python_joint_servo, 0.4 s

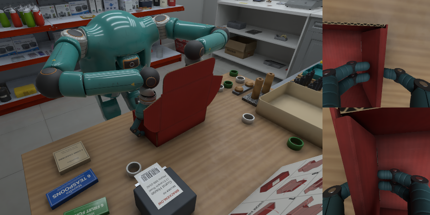R joints 102 55 -70 102 82 -96 -22, 512 -149 802, 2 -14 -99, -2 99 -14, 5, tips 0 -13 127, 12 10 128, -12 10 128. L joints 106 52 -66 101 89 -94 -16, 504 86 848, 1 0 -100, -2 100 0, 21, tips 0 19 129, 12 -20 130, -12 -19 130. Torso joints 367. Base. Camera 1023 -424 1335, -67 47 -58, 58 82 -2
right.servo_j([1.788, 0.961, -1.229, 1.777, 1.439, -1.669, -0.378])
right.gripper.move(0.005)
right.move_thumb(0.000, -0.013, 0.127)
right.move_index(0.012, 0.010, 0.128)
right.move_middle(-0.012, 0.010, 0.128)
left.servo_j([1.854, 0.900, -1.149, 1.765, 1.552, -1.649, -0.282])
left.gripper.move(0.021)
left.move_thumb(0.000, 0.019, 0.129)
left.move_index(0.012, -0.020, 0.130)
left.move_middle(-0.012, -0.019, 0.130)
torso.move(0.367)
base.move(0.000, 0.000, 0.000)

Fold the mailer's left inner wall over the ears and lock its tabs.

right.servo_j([1.778, 0.947, -1.248, 1.763, 1.423, -1.666, -0.377])
right.gripper.move(0.000)
right.move_thumb(0.000, -0.003, 0.124)
right.move_index(0.012, 0.005, 0.127)
right.move_middle(-0.012, 0.004, 0.126)
left.servo_j([1.854, 0.899, -1.150, 1.759, 1.552, -1.650, -0.288])
left.gripper.move(0.017)
left.move_thumb(0.000, 0.017, 0.128)
left.move_index(0.012, -0.016, 0.130)
left.move_middle(-0.012, -0.017, 0.130)
